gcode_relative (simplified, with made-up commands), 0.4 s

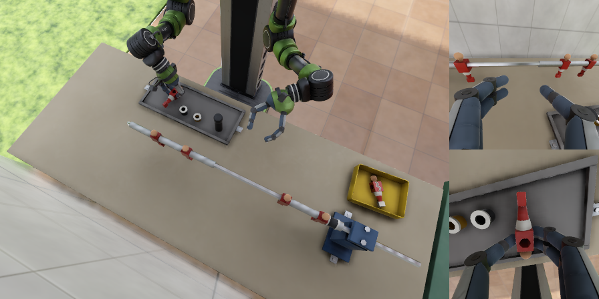R 432 -79 49, -1 2 -100, -14 -99 -2, 21, tips 0 -19 145, 12 20 146, -12 19 147. L 498 312 179, 92 -19 -34, -20 -98 0, 51, tips 0 35 145, 12 -34 147, -12 -34 147. Base. Camera 838 361 889, -31 -16 -94, -45 89 -1

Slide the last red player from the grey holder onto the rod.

T1 G91 G1 X46.3 Y-33.1 Z36.3 A15.8 B17.2 C-13.0 S7.0
T2 G91 G1 X0.4 Y0.0 Z-0.2 A0.0 B0.0 C0.0 S51.7
